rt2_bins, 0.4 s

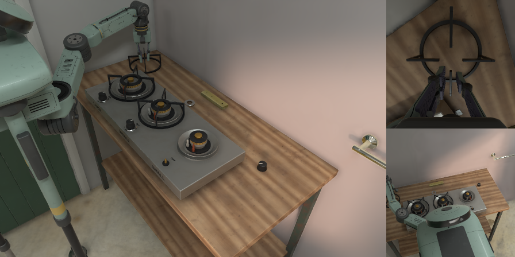R 780 372 69, 0 0 -100, 87 -49 0, 23. Base. Camera 68 -924 840, 47 59 -65, 79 -62 1

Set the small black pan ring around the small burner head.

0 128 128 128 128 128 126 226 128 128 128
